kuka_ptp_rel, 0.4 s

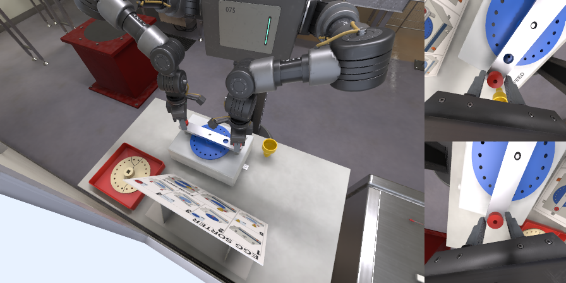R joints 117 16 -126 118 -54 11 -108, 456 -145 162, 0 0 -100, 90 43 0, 42. L joints 107 11 -110 106 -69 11 109, 480 84 160, 0 0 -100, -97 -25 0, 42. Torso joints 757. Base. Camera 867 177 787, -49 -24 -84, -36 93 -6

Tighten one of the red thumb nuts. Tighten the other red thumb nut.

R: PTP_REL {A1 1.84, A2 -1.15, A3 -3.09, A4 0.21, A5 3.47, A6 0.53, A7 -38.74}
R: GRIP(26.5)
L: PTP_REL {A1 0.05, A2 0.02, A3 -0.35, A4 -0.29, A5 0.48, A6 0.40, A7 38.89}
L: GRIP(27.2)
